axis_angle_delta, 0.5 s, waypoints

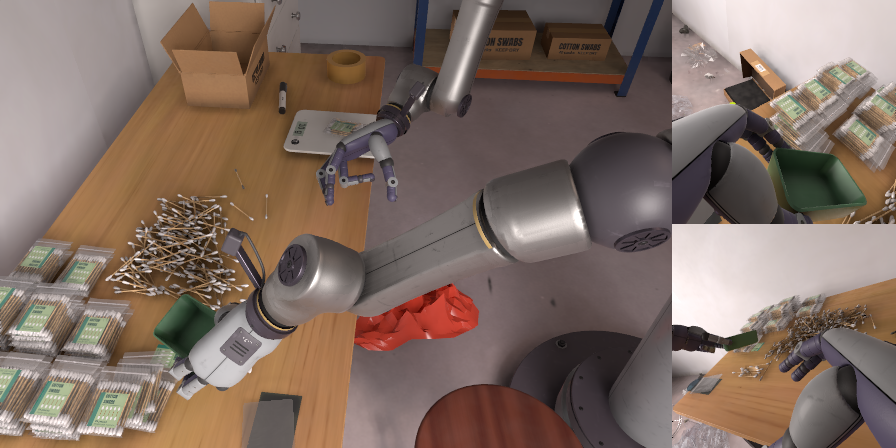R 604 -143 98, -7 86 -50, 100 8 0, 91, tips 17 -2 137, 27 106 138, 5 105 138, -11 31 88. L 804 161 83, 42 -57 -71, -51 -79 34, 66, tips 16 -10 137, 26 -93 138, 6 -92 138, -11 -28 70. Camera 593 578 695, 6 -73 -68, -100 -6 -1

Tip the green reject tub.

right position: 0.0 0.0 0.0; gripper: 9.2; thumb: 0.0 0.0 0.0; index: 0.0 0.1 0.0; middle: 0.0 0.0 0.0; ring: 0.0 0.0 0.0
left position: -0.3 -0.1 -2.5; rotation: -0.47 -0.29 0.83 4.2; gripper: 5.2; thumb: 0.1 -2.0 -0.2; index: 0.0 0.8 0.0; middle: 0.0 0.9 -0.1; ring: 0.0 0.0 0.0
